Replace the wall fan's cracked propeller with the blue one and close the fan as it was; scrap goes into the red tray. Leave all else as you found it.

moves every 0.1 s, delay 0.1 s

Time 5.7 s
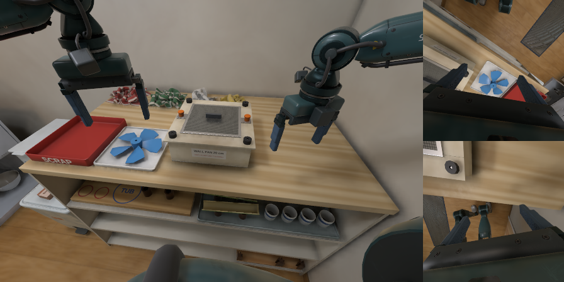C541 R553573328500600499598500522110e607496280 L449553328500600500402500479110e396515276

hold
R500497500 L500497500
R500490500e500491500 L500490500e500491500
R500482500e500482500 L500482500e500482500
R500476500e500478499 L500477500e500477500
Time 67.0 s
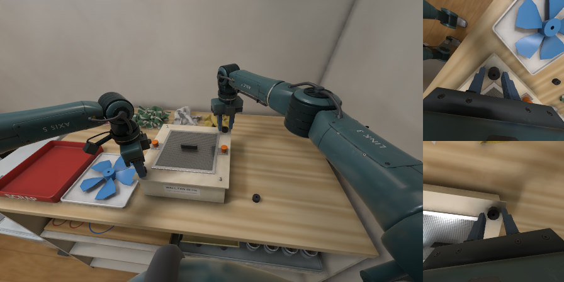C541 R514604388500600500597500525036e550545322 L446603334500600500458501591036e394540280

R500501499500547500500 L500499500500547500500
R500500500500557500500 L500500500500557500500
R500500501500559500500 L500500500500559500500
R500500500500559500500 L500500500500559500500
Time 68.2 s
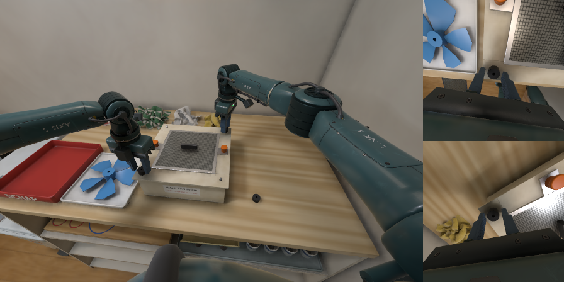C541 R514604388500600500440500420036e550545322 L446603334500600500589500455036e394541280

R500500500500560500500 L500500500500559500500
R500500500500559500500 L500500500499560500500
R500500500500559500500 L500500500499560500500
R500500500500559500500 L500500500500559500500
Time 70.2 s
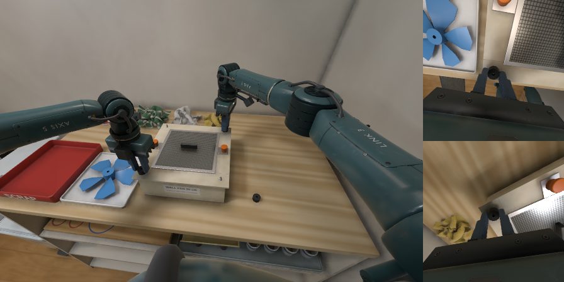C541 R514603388500600500485500401025e550544322 L446602334500600500600500502026e394540280

R499497499500441500500 L500498499501441500500
R499497499500441500500 L500497499500441500500
R500497499500441500500 L500497499500441500500e500497500
R500497498500441500500e503502499 L500497499500440500500
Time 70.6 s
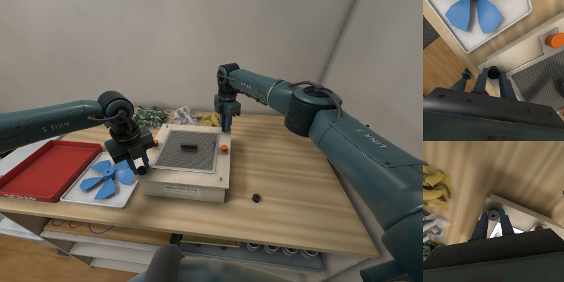C541 R514604388500600500567500426025e550544322 L446603334500600500561500579026e394540280

R500497498500440500500 L500497499500440500500e500496500
R500496498500440500500 L500497499500441500500
R500497498500445500500 L500497499501445500500
R500501499500466500500 L500500500500466500500
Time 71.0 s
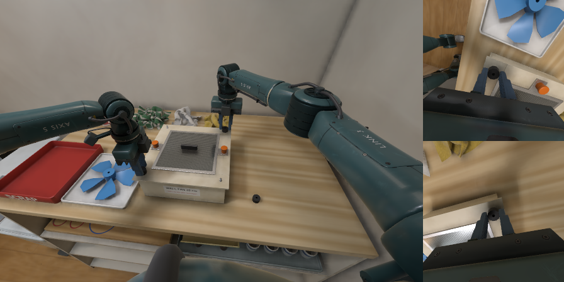C541 R514604388500600500600500506025e550545322 L446603335500600500477500597026e394540281

R500501499499488500500 L499500500499488500500
L500500500500498500500
hold
R500501499500500499500
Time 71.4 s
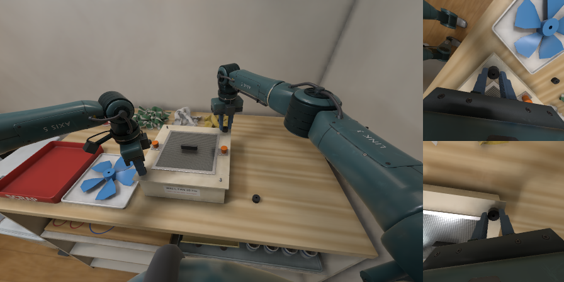C541 R514604388499600500597501526025e550545322 L446603334500600500458500591026e394540280

hold
R500500499e502504500 L500499500e498504500
R500497499 L500496500
R500491499 L500491500
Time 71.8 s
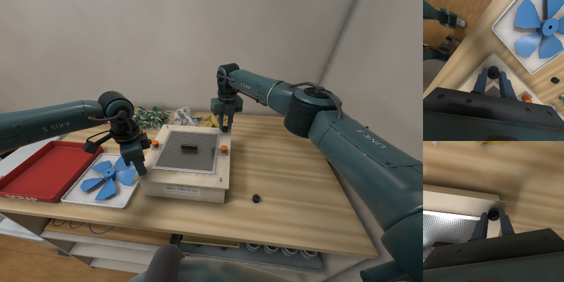C541 R514602388500600500597500526025e550544322 L446601335500600500458500591026e394539280

R500480499 L500481500
R500473499 L500474499
R501474500 L500475500
R500480500 L500481500
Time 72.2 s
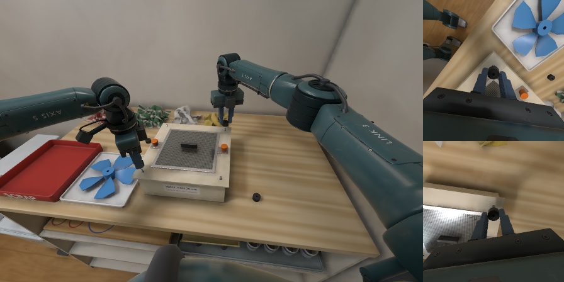C541 R514593388500600500597500526025e550539322 L446592334500600500458500591026e394535280

R500489500 L500489500
L500497500
hold
hold
hold
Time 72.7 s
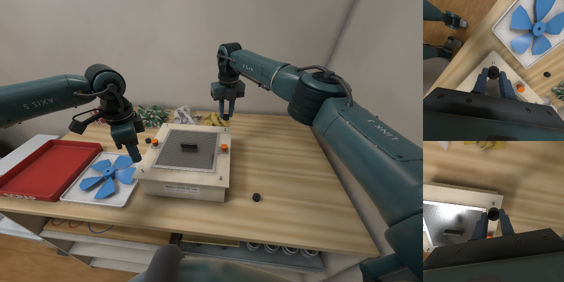C541 R514589388500600500597500526025e550538322 L446588334500600500458500591026e394534280

hold
hold
R500501500
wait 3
R505501500500506500500 L508500498500507500500
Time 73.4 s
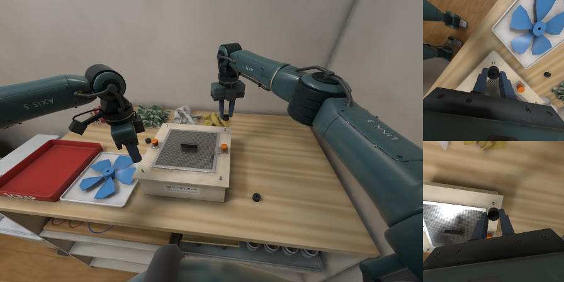C541 R514589388500600500597500526025e550538322 L446588334500600500458500591026e394534280

R510501499500514501500 L517501495500517500500
R518502498500525501500 L531502491500531500500
R524503497500535500500 L542502488500543500500
R529504496500540500500 L548503487500550500500
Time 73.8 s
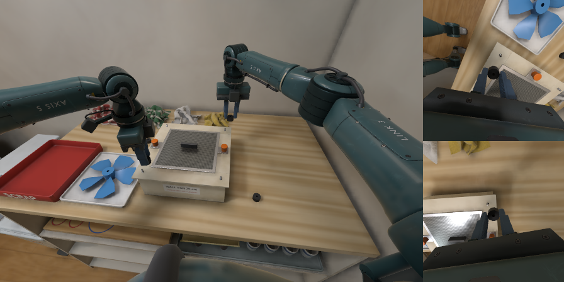C541 R521590387500600500600500490025e559539322 L459589331500600500501500600026e399534284

R530504496500542500500 L550503486500552500500
R530504496499543501500 L552503485500553500500
R529503496499544501500 L551503485500553500500
R530503496500544500500 L551503485500553500500
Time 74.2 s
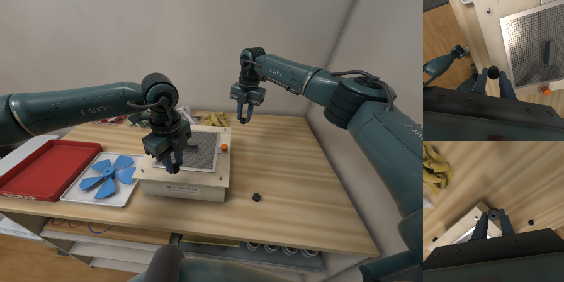C541 R534592385499600500573500432025e572540320 L481591324500600500573500569026e413536291

R529504496500543500500 L551503486500554499500
R526507496500543500500 L551503486500554499500
R521511497500544500500 L551503486500553500500
R514517498500544500500 L551503485500553500500
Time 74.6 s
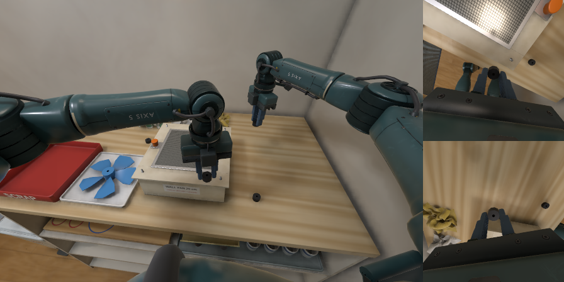C541 R546595384500600500516500401025e582541318 L503592318500600500600500495026e431537297

R507523499500543500500 L551503485500553500500
R502526500500543500500 L547507487500554500500
R500528500500543500500 L540513489500554500500
R500528500500543500500 L527525492500554499500
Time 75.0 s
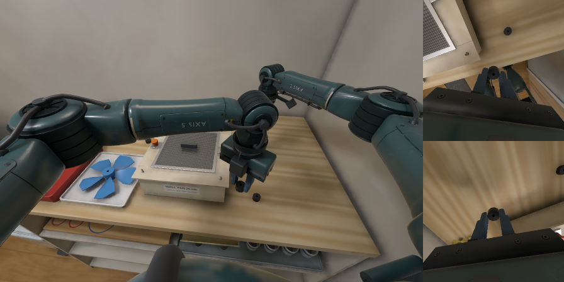C541 R548606383500600500453500412025e583547317 L524595311499600500565500424026e450539297

R500529501500541500500 L515536495500553499500
R499533501500533500500 L505545499500549500500
R499537500500523500500 L501550500500544500500
R500536500500512500500 L500550500500531500500
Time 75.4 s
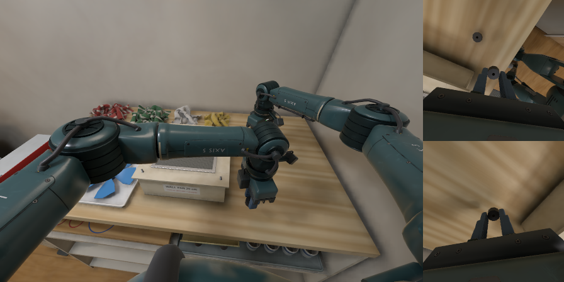C541 R547620384500600499416500445025e580553317 L528614310500600500496500400026e454549296

R500532500501505500500 L500545499500518500500
R500522500501501500500 L500534499
R500513500 L499522500500502499500
R500507500 L499511500
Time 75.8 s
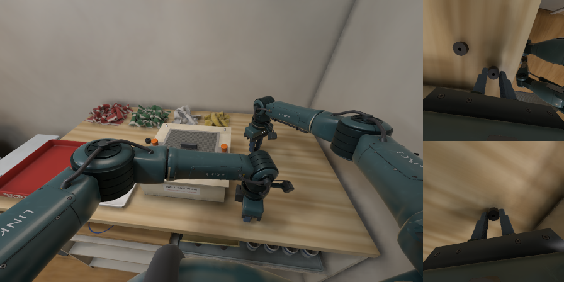C541 R547631384500600500414500449025e578558317 L528630310500600500480500402026e456557295

R500504500 L499506501
hold
hold
R501502500499500500514 L500502500500500501513
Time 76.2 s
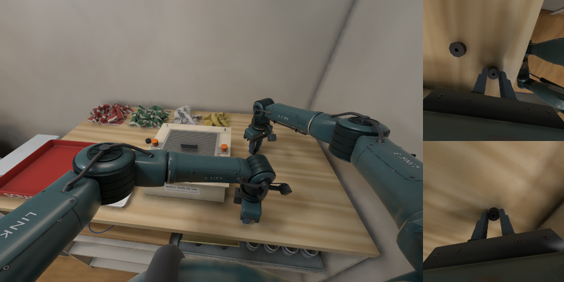C541 R547632384500600500414500449025e578559317 L528631310501600500480500402026e456557295

hold
R501502500500500500500
R499499500
hold
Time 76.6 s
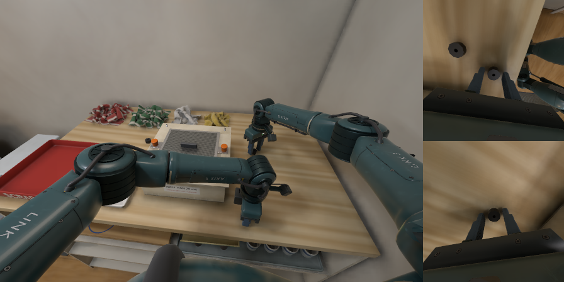C541 R547632383500600500414500449039e577559317 L528631310500600500480500402039e456558295

hold
R501496500 L500495500
R500488500 L500488500
R500476500 L500476500
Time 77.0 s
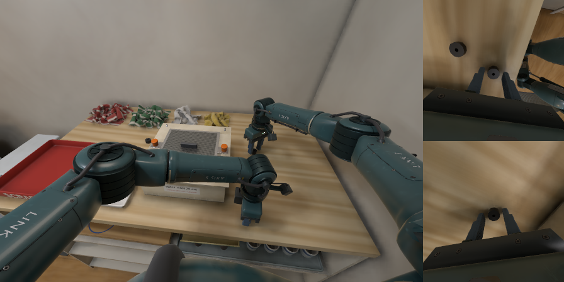C541 R547630383500600500414500449039e578557317 L528629310500600500480500402039e456556295

R500463500 L500463501
R500453500 L500454500
R500448500 L500450500500500500500
R500448500 L500450500
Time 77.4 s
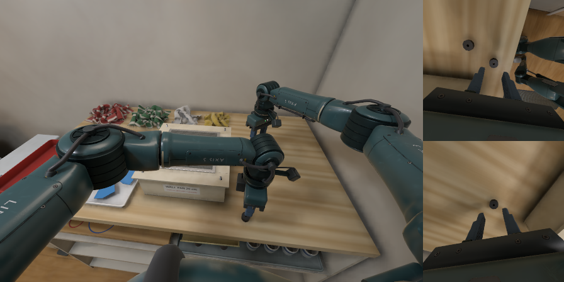C541 R548610384500600500414500449039e582549317 L528610310500600500480500402039e454546297

R500450500 L500451500
R500459500 L500459501
R499471500 L500472500
R499484500 L500485500
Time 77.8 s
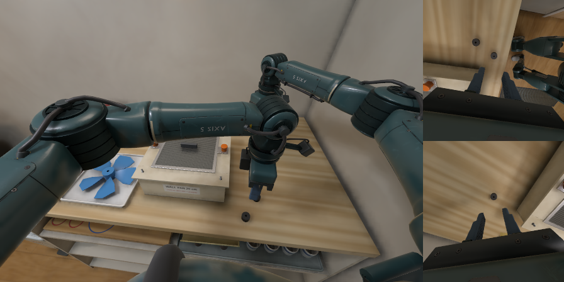C541 R548592384500600500414500449039e583541317 L528592310500600500480500402039e453537297

R500494500
L500499500
hold
hold
B500502497
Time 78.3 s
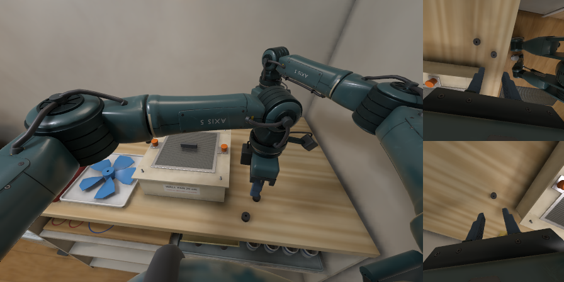C541 R548591384500600500414500449039e583541317 L528591310500600500480500402039e453536297

B501507489
B503514478
B504520467
B505526458
